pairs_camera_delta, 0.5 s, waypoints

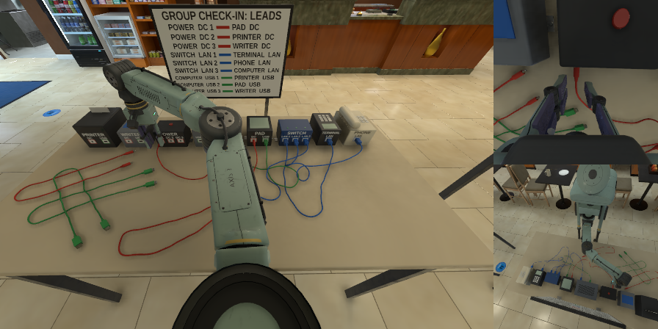R -356 -89 686, 0 69 73, 100 -3 3, 31. Base. Head 0 46. Camera 1296, 0 -70 -72

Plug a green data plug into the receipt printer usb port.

position x=+3 y=+44 z=-59 rotation rx=-0.5 ry=+0.0 rz=+0.0 | base forward=+0 left=+0 turn_left=+0.0 | head pan=+0.1 tilt=+0.0
